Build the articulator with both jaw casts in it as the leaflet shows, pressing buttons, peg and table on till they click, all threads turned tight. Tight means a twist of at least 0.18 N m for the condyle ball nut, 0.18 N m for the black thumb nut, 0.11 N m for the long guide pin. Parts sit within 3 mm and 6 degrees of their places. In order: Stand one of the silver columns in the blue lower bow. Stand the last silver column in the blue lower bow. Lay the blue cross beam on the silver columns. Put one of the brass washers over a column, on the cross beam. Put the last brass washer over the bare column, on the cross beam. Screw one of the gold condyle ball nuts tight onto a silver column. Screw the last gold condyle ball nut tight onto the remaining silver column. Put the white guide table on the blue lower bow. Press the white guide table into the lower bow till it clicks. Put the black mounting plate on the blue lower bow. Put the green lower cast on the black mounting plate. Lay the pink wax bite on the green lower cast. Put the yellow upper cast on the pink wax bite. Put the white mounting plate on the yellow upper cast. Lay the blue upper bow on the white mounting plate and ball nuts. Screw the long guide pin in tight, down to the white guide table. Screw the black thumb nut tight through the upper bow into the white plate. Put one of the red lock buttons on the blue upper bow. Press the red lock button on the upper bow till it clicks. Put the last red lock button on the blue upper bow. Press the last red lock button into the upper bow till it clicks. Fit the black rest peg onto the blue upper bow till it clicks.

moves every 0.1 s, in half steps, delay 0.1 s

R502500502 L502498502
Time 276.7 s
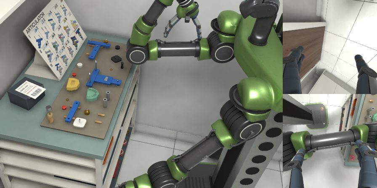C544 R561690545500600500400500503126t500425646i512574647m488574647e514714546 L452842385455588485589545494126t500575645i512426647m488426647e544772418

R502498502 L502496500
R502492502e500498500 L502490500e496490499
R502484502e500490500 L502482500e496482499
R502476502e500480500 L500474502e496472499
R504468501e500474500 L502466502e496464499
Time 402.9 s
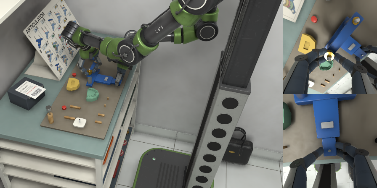C544 R493771556480598504521500598028t500477645i512522645m488522645e591693569 L458753550499600500597501524016t500518644i512484646m488485646e509676495

L502496500500438500500
L502498498500384500500
L502498498500356500500t500499500
L502498500500346500500t500499500
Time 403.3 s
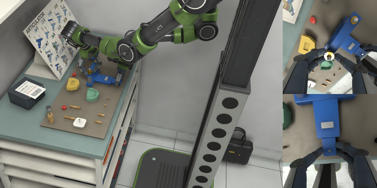C544 R493771556480598504521500598028t500477645i512522645m488522645e591693569 L458752551500600500593500537020t500520645i512482646m488482646e510677494

L502498500502344500500
L500498500502344500500
L502498500502344500500
L500498500502348502500
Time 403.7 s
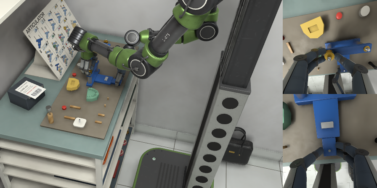C544 R493771556480598504521500598028t500477645i512522645m488522645e591693569 L458753551500600498534501594020t500520645i512482646m488482646e522686484

L500496500502354502500t500498500
L500496502505376503500t500500501m500499501
L500496502505414503500t500496499i500504499m500502500
L502498502503470504500t500492497i500507498m500505499
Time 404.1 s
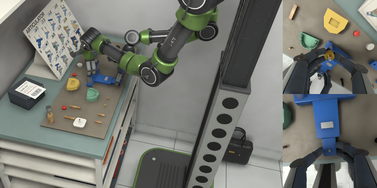C544 R493771556480598504521500598028t500477645i512522645m488522645e591693569 L458752550501600499456502590020t500520645i512482646m488482646e531690480

L502498502500536502500t500491496i500508497m500507497
L504498501500590500500i500507498
L504498499500626500500t500492497i500508498m500507498
L504498501502644500500i500507498
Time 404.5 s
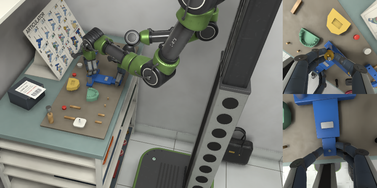C544 R493771556480598504521500598028t500477645i512522645m488522645e591693569 L458752550500600499458501591017t500518644i512484646m488483645e531690480

L504498501502654500500
L504496499504656497500
L504496499504658497500
L504496499504658497500
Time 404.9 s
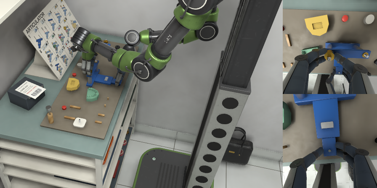C544 R493771556480598504521500598028t500477645i512522645m488522645e591693569 L458753550499600498536502593017t500518644i512485646m488483646e522686484

L504496499502658498500
L504496499502648498500t500494499i500504499m500504499
L504496499500608498500t500498500i500501500m500501500
L504496499500556498500t500501500i500499500m500499500
